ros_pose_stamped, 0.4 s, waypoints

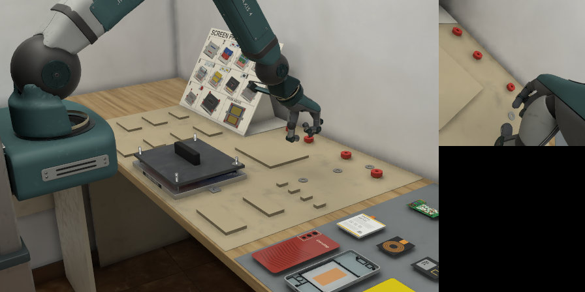R 669 36 87, 1 0 -100, 100 3 1, 18, tips 17 23 107, 17 70 107, 6 43 74. Base. Camera -160 -924 568, 48 80 -36, 85 -53 -3
pose: {position: {x: 0.6691, y: 0.0361, z: 0.0873}, orientation: {x: 0.696, y: 0.718, z: 0.005, w: 0.003}}
gripper: {position: 0.0183}
thumb: {thumb_x: 0.0172, thumb_y: 0.0233, thumb_z: 0.1065}
index: {index_x: 0.0172, index_y: 0.0701, index_z: 0.1075}
middle: {middle_x: 0.0061, middle_y: 0.0430, middle_z: 0.0738}
base: {forward: 0.0000, left: 0.0000, turn_left: 0.000}

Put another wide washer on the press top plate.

pose: {position: {x: 0.8095, y: -0.0319, z: 0.0746}, orientation: {x: 0.730, y: 0.683, z: 0.006, w: 0.007}}
gripper: {position: 0.0171}
thumb: {thumb_x: 0.0166, thumb_y: 0.0241, thumb_z: 0.1069}
index: {index_x: 0.0172, index_y: 0.0702, index_z: 0.1074}
middle: {middle_x: 0.0061, middle_y: 0.0431, middle_z: 0.0739}
